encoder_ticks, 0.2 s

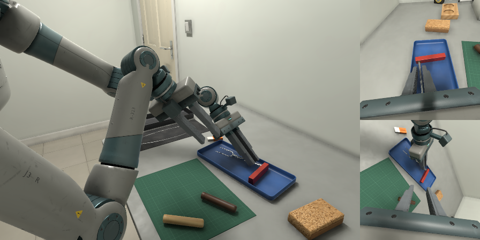R joints 22 -7 -42 119 -22 -114 155, 568 -2 171, 61 -10 -79, 63 -55 55, 40. L joints 47 22 -59 69 -104 46 -39, 741 27 24, 31 -65 -70, -90 -43 -1, 16. Torso joints 806. Camera 320 -512 476, 29 86 -41, 94 -34 -6
2302,1964,1575,3402,1794,747,3808,40,2577,2302,1382,2838,863,2571,1602,16,806

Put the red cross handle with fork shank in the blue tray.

2302,1964,1575,3402,1794,747,3808,40,2578,2314,1382,2858,860,2577,1614,16,807
